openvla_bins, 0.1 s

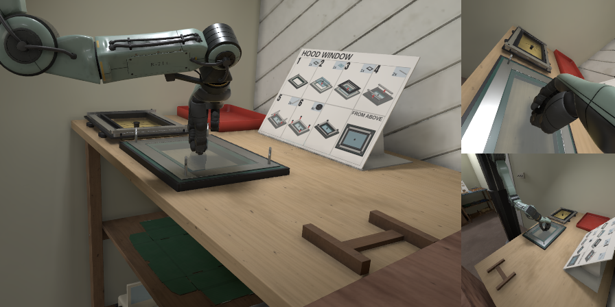R -74 -19 1000, -6 96 26, -18 -27 95, 7, tips 20 42 148, 30 68 150, 8 68 149, -13 52 68. Base. Camera 283, 5 -96 -26

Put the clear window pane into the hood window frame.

128 128 128 128 128 128 24 128 128 128 128 129 128 128 129 128 128 128 128 128 128 128
